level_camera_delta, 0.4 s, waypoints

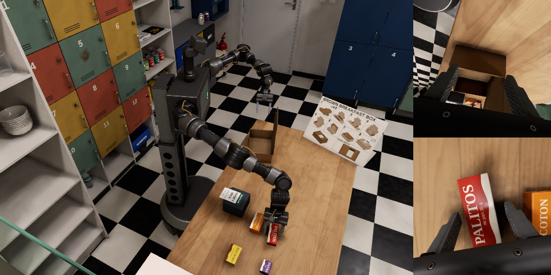R 281 1277 792, -9 95 -29, -96 -1 30, 67. L 351 1160 1654, -12 81 -57, 98 0 -19, 70. Base. Camera 1305, -2 64 77, 100 3 0

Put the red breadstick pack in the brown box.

R500509500499500500494 L500500501 B500500500
